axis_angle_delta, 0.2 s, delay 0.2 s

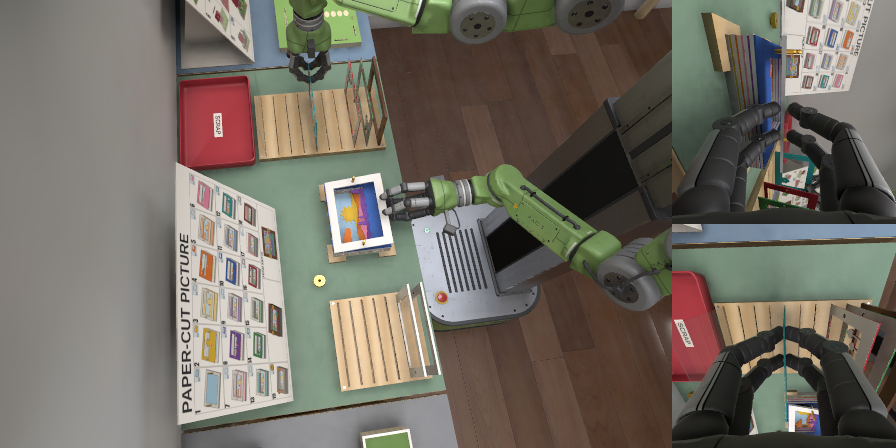R 556 -324 134, 0 0 -100, -100 -1 0, 0, tips 19 -5 146, 18 6 146, -18 6 146, -18 -5 145. L 417 0 65, 98 0 -19, 19 0 98, 7, tips 18 11 146, 18 -12 147, -18 -12 146, -18 11 146. Base. Camera 621 342 941, -9 -34 -94, -99 13 5

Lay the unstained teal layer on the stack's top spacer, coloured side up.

right position: 0.0 0.1 0.6; rotation: 0.61 -0.68 -0.41 0.1; thumb: 0.0 3.0 -2.1; index: 0.0 -4.2 -3.3; middle: 0.0 -4.0 -3.2; ring: 0.0 3.8 -3.1
left position: -0.2 0.0 -0.1; gripper: 0.8; thumb: 0.0 0.1 0.0; index: 0.0 0.0 0.0; middle: 0.0 0.0 0.0; ring: 0.0 0.1 0.1
base: 0.0 0.0 0.0
